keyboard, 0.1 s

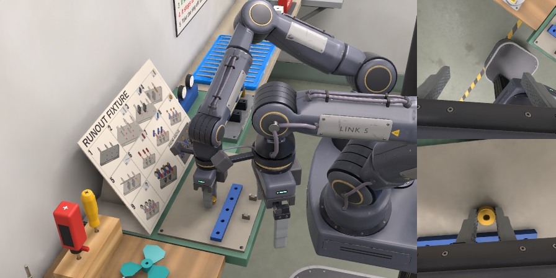R -34 951 1021, 0 100 0, 30 0 95, 26. L 82 665 666, 0 100 0, -15 0 99, 110. Base. Camera 1775, -2 59 80, 100 4 0

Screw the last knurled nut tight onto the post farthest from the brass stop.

R> r3 x26
